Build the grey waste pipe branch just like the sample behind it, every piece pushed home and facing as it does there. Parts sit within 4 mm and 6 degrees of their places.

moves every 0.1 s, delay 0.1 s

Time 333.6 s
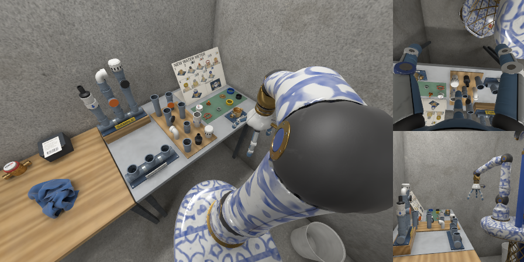C551 R558621341500600500403500475142t500418647i571541647m429541647e534530269

hold
R500497500
R500490500e500491500
R500482500e500482500
R500476500e500477500
R500474500e500478499
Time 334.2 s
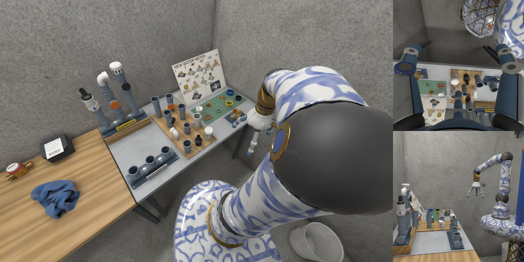C551 R558620341500600500403500475142t500418647i571541647m429541647e533530269

R500476500e500478499
R500479500e500478500
R500485500e500478503
R500492500e500486503
Re500496501
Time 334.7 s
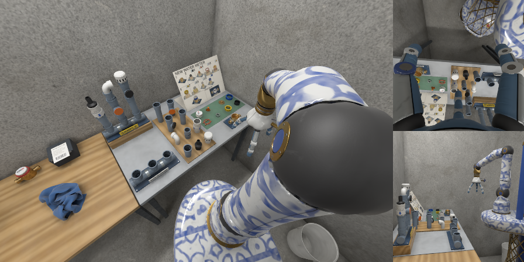C551 R558622341500600500403500475142t500418647i571541647m429541647e533530270

R500500500
hold
hold
B500499501
B503495507
B508487519
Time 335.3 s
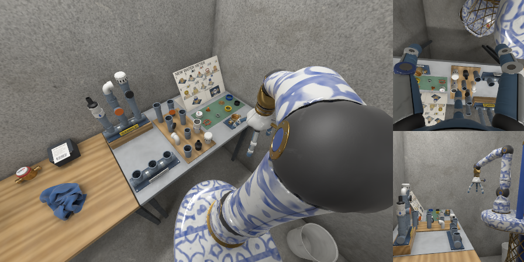C551 R558621341500600500403500475142t500418647i571541647m429541647e533530269

B515477533
B521468546
B526461557
B530455566
B534451572
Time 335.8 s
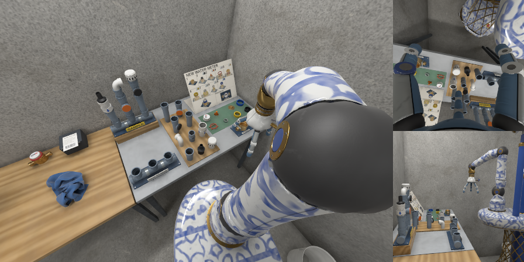C551 R558621341500600500403500475142t500418647i571541647m429541647e532530268

B536449576
B537448577
B536449576
B533452572
B530456565
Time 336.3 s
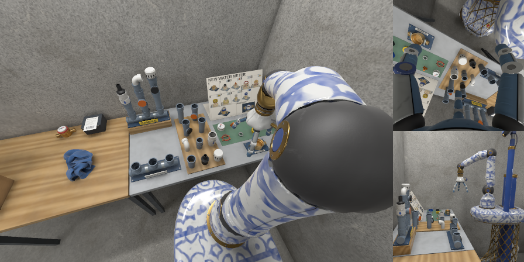C551 R558622341500600500403500476142t500418647i571541647m429541647e531530267

B525462556
B520469544
B514478532
B508488518
hold
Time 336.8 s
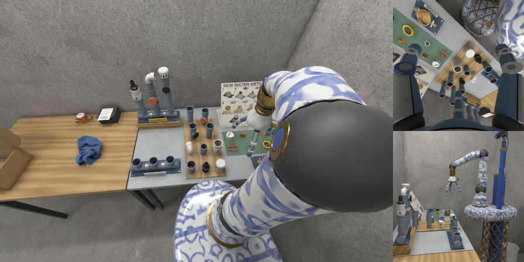C551 R558622341500600500403500476142t500418647i571541647m429541647e533530269

hold
hold
hold
hold
hold
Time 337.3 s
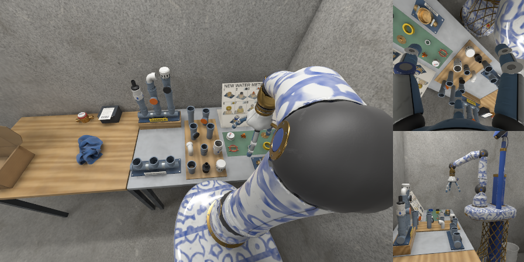C551 R558621341500600500403500476142t500418647i571541647m429541647e533530269

R497503504500502500500t500502500i498499500m502499500
R494506510500504500500t500508500i493496500m507496500
R491510517500506500500t500512500i490494500m510494500
R488513522500507500500t500511500i491495500m509495500
R484517528500507500500t500508500i491495500m509495500
R480520532501508500500t500506500i491495500m509495500
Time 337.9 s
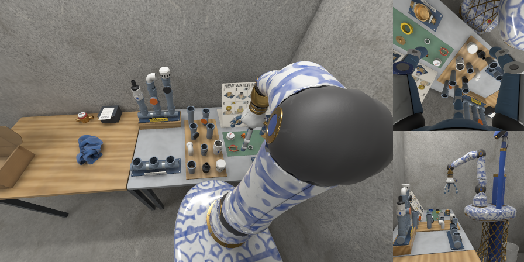C551 R554625347500600499401500483124t500430647i561535647m439535647e534530276

R478522535501508500500t500505500i491495500m509495500
R478523537501508500500t500505500i491495500m509495500
R478524539501508500500t500507500i491495500m509495500
R478525538501508500500t500508500i491495500m509495500
R477525538501508500500t500508500i497498500m503498500
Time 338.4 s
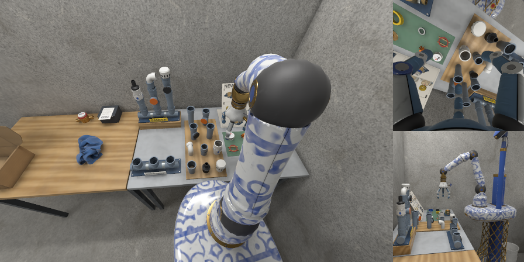C551 R543637366500600499400500498098t500439647i548528647m452528647e534533297

R477525538501508500500t500508500i496498500m504498500
R478526537501508500500t500503500i500500499m500500499
R479527536501508500500t500505500i486492498m514492498
R480527534501508500500t500501500i499499500m501499500
R482525531501508501500t500506499i494497499m506497499
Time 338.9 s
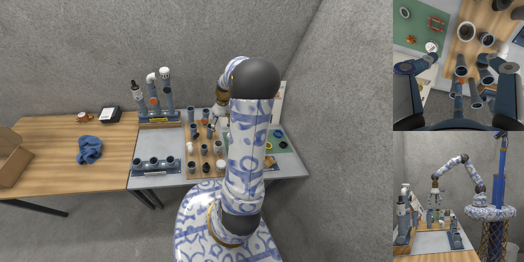C551 R531651385500600499401501513081t500449647i540524646m459524646e530543318

R486522525502508501500t500502500i505503501m495503501
R490519518502508500500i504502500m496502500
R494515511501506500500t500499500
R497510506501505500500
R499505502
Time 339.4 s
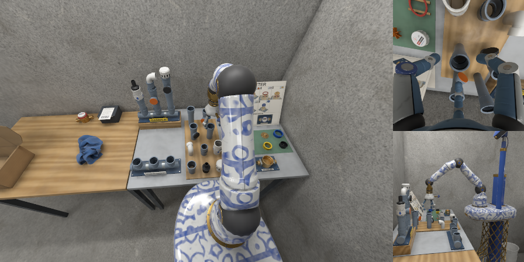C551 R524663397500600500404500527079t500452647i541524646m459524646e526554331

hold
hold
hold
R499508499t500506500i495497500m505497500
R498516498t500511500i490494500m510494500
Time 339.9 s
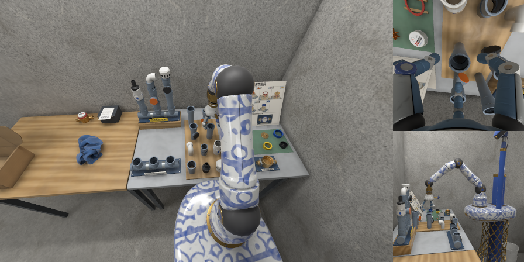C551 R524664397500600500404500529080t500452647i541524646m459524646e526554331

R498521499499500500500t500512500i490494500m510494500
R499520499t500512500i490494500m510494500
R500515500t500512500i490494500m510494500
R500509500t500512500i490494500m510494500
R500504500t500501500i498499500m502499500
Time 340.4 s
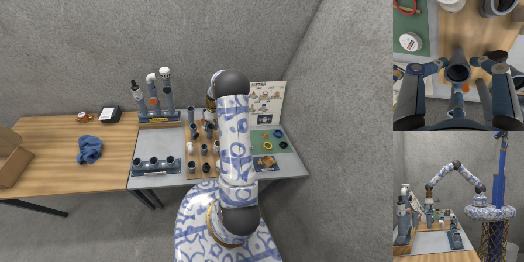C551 R523673397500600499404500529045t500471647i527515647m473515647e526558335

Rt500510495i487493494m514492494
Rt500525487i471483482m530483482
Rt500536479i459477468m541476468
Ri460477469
R500499500i460476469
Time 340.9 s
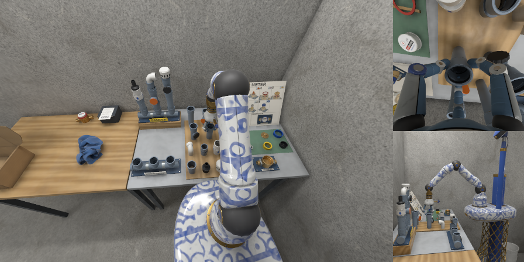C551 R523674397500600499404500529038t500474645i523514645m476514645e526559335

R500493500m540477469
R500485500
R500476499
R499467499
R496459498
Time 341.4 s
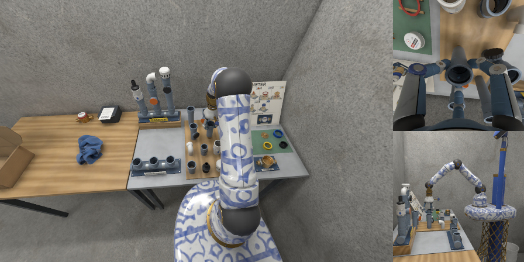C551 R523666397500600500404500529038t500474645i523515645m476514645e526556333

R491453495
R484450491
R477451488
R469457484
R463463481i461475469
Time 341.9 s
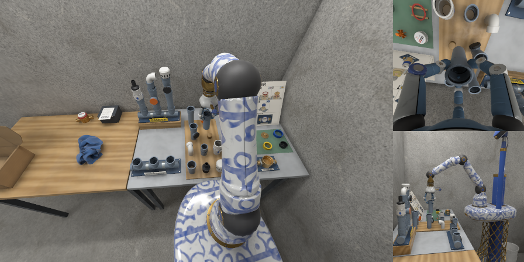C551 R515642392500600500404500529038t500474645i523515645m476514645e524546321

R457471477
R453478475
R451486474
R451491474
R450495474500500501500
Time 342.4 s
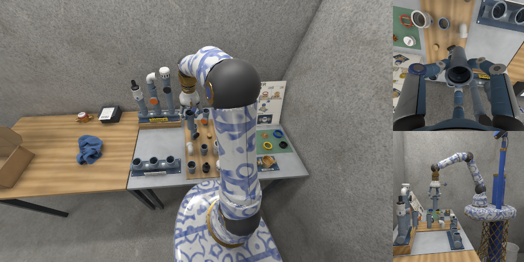C551 R489629378501600500404501529038t500474645i524514645m476514645e518539308

R449499474
R449503473
R449505473
R451508473
R451510474e478506497
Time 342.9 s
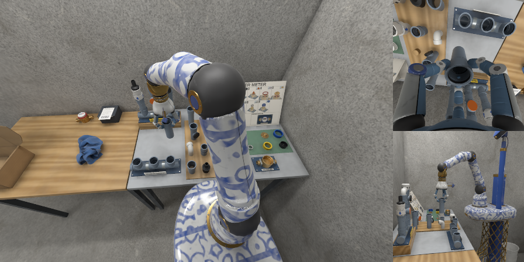C551 R465630366500600500404500529038t500474645i524514645m476514645e511539305

R451512474t500533481i461474469
R450514474
R452517474
R453519475
R456520477
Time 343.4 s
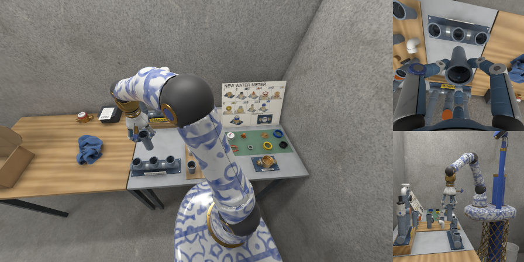C551 R440638352501600500404501529038t500474645i524514645m477514645e499544304

R461520479
R469519483
R476518488
R485515493
R493511496
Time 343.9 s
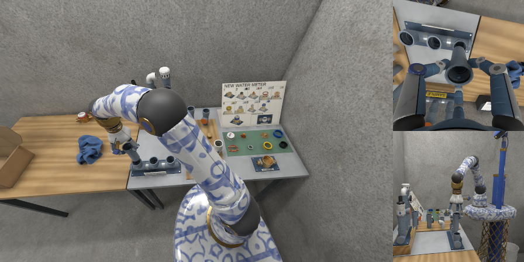C551 R422648343500600500404501529038t500474645i524514645m477514645e487551305

R498505498
hold
hold
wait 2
R502501499
R504502498
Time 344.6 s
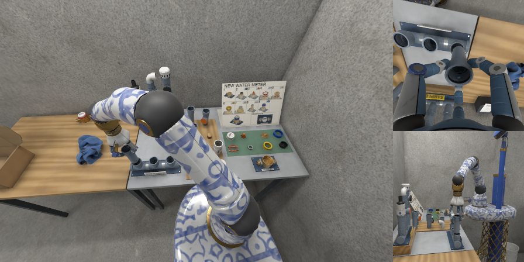C551 R421650342500600500404500529038t500474645i524514645m477514645e485553305

R505503498
R504504499
R502507499
R500511500
R500515500
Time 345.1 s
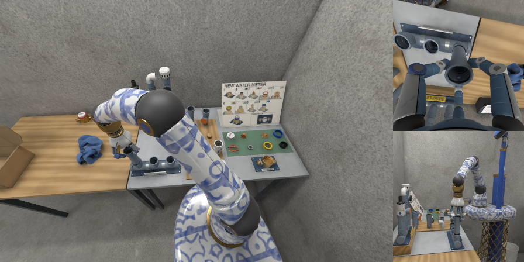C551 R423653341500600500404500529038t500474645i524514645m477514645e485552305

R500518500
R500518500
R500517500
R500514500
R501512500
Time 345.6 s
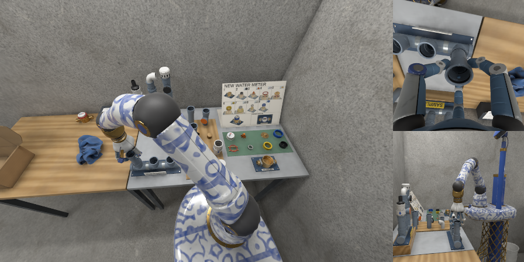C551 R423661341500600500404500529038t500474645i524514645m477514645e483556307

R500514500
R500515500i460477469m539477470
R500515499
hold
hold
R500508499
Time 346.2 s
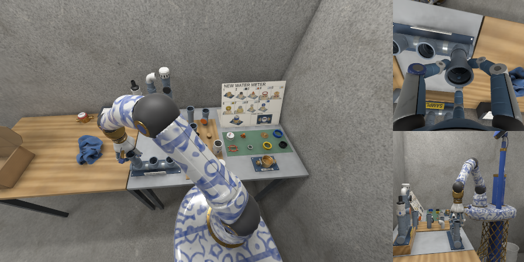C551 R422662342499600500404499529037t500474645i524514644m477514644e481556308

R500501499
R500498499
R500496499
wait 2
Rt500526487i468481480m532481480
R500498499t500509496i488493495m512493495
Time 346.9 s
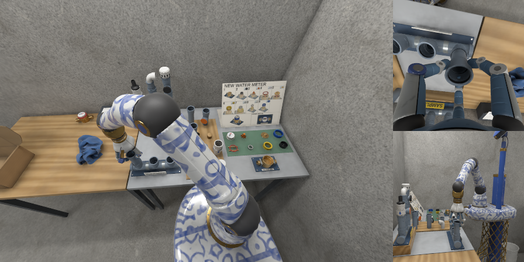C551 R423661341500600500404500528038t500474645i524514645m477514645e483556307

R500499499t500499500i500500501m500500501
Rt500499500i501500500m499500500
R500493499t500499500i501501500m499501500
R501486500t500499499i501501499
R504476500t500494500i505503500m496502499
R509470500t500487500i511506500m490505499
R524472498t500482501i516509500m484509499
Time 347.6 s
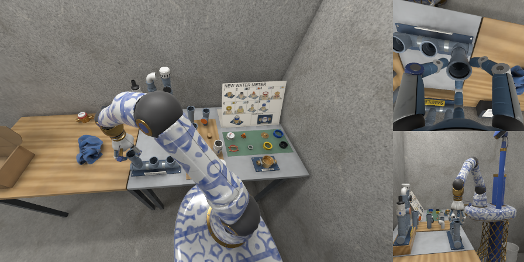C551 R423656341500600500404500529049t500469645i529517646m472517646e485553306

R539480498t500487501i512506500m488507500
R550491497i506503501m494503501
R555501497
R556509497
R555513497
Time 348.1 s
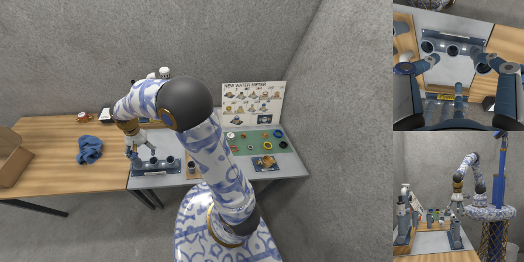C551 R443648340499600500404499528081t500452646i542524647m458524646e500542300

R555516497
R554518497
R553521497
R551522497
R548523497
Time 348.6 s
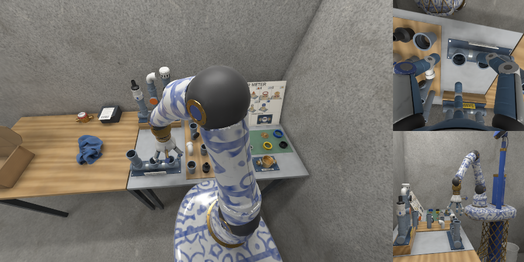C551 R472657339499600500404499529080t500452646i542524647m458524647e512536297

R544523497
R535521498
R526518498
R516514499
R509511499
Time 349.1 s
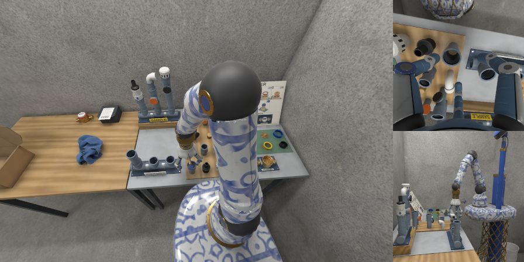C551 R493668337499600500404499528080t500452646i542524647m458524647e516537301

R504506500
hold
hold
hold
R501509500t500506500i495497500m505497500
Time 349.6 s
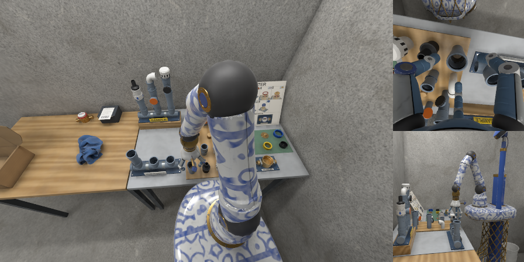C551 R495671337500600500404500529080t500452646i542524647m458524647e516538303

R502518500t500511500i490494500m510494500
R502522500t500512500i490494500m510494500
R501521499t500512500i489494500m511494500
R501516499t500512500i489494500m511494500
R501510500t500512500i489493500m511494500
